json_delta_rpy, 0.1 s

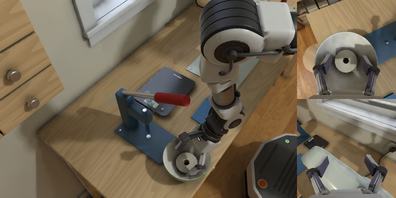R 637 -114 308, 67 47 -57, 59 -80 4, 96. L 418 510 51, 25 48 -84, 88 -47 0, 81. Camera 233 822 818, 45 -44 -78, -76 -64 -8

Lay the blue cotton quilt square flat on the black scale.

{"left": {"position": {"x": -1.8, "y": -3.0, "z": 14.6}}}
